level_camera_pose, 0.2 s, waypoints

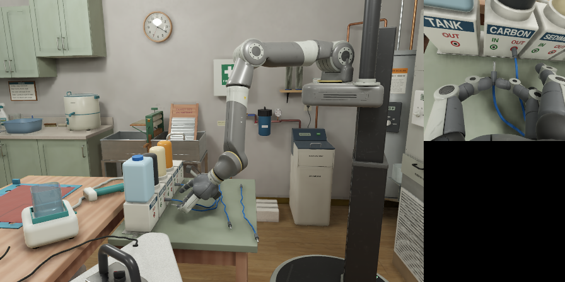R -123 502 1133, -69 69 21, 18 -12 98, 5, tips 0 -16 158, 30 93 176, 0 12 161, -30 93 177. Camera 1276, 0 21 98, 100 2 0
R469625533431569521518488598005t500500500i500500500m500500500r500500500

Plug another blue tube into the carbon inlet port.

R467625533431569521517488598000t500506496i500501500m500489493r500501499
